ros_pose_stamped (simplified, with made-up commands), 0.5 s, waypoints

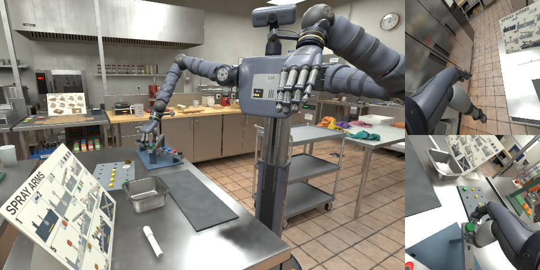R 361 -518 1030, 0 0 -100, 99 11 0, 30, tips 15 24 125, 24 70 126, 6 69 126, -10 40 66, -21 39 59. L 563 237 1328, 0 0 -100, -100 0 0, 96, tips 15 12 123, 21 -106 124, 4 -106 125, -13 -107 122, -28 -104 102. Base. Camera 1100 383 1392, -77 -58 -26, -60 80 1
right_pose: {position: {x: 0.3615, y: -0.5178, z: 1.0304}, orientation: {x: 0.667, y: 0.745, z: 0.001, w: 0.002}}
right_gripper: {position: 0.0302}
right_thumb: {thumb_x: 0.0149, thumb_y: 0.0242, thumb_z: 0.1245}
right_index: {index_x: 0.0237, index_y: 0.0695, index_z: 0.1257}
right_middle: {middle_x: 0.0065, middle_y: 0.0693, middle_z: 0.1256}
right_ring: {ring_x: -0.0097, ring_y: 0.0401, ring_z: 0.0658}
right_little: {little_x: -0.0214, little_y: 0.0392, little_z: 0.0595}
left_pose: {position: {x: 0.5629, y: 0.2373, z: 1.3283}, orientation: {x: 0.707, y: -0.707, z: 0.000, w: 0.000}}
left_gripper: {position: 0.0960}
left_thumb: {thumb_x: 0.0151, thumb_y: 0.0120, thumb_z: 0.1231}
left_index: {index_x: 0.0211, index_y: -0.1057, index_z: 0.1242}
left_middle: {middle_x: 0.0040, middle_y: -0.1062, middle_z: 0.1253}
left_ring: {ring_x: -0.0125, ring_y: -0.1069, ring_z: 0.1215}
left_little: {little_x: -0.0281, little_y: -0.1044, little_z: 0.1022}
base: {forward: 0.0000, left: 0.0000, turn_left: 0.000}

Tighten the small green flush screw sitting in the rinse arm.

right_pose: {position: {x: 0.3629, y: -0.5170, z: 1.0299}, orientation: {x: 0.507, y: 0.862, z: 0.002, w: 0.002}}
right_gripper: {position: 0.0301}
right_thumb: {thumb_x: 0.0142, thumb_y: 0.0238, thumb_z: 0.1246}
right_index: {index_x: 0.0237, index_y: 0.0696, index_z: 0.1257}
right_middle: {middle_x: 0.0065, middle_y: 0.0699, middle_z: 0.1255}
right_ring: {ring_x: -0.0098, ring_y: 0.0403, ring_z: 0.0652}
right_little: {little_x: -0.0212, little_y: 0.0393, little_z: 0.0595}
left_pose: {position: {x: 0.5633, y: 0.2373, z: 1.3281}, orientation: {x: 0.707, y: -0.707, z: 0.000, w: 0.000}}
base: {forward: -0.0001, left: 0.0000, turn_left: 0.000}
